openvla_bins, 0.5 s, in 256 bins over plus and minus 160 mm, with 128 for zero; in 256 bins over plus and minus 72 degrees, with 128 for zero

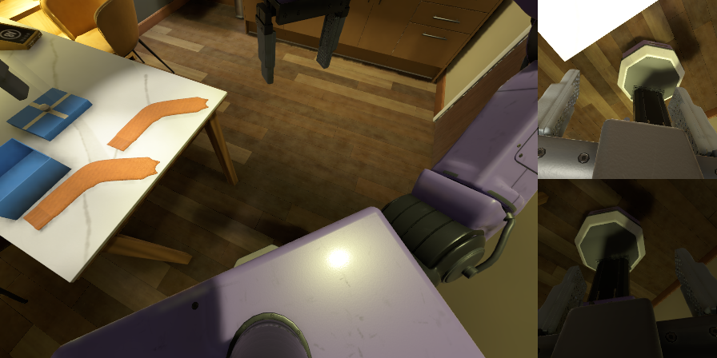R 46 -190 318, 0 45 89, 92 -35 18, 94. L -401 -110 256, 0 45 89, 92 -35 18, 94. Base. Head -23 63. Camera 1314, 0 -45 -89

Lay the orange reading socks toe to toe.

127 128 128 128 128 128 255 127 129 127 128 128 128 255 164 129 135 128 128
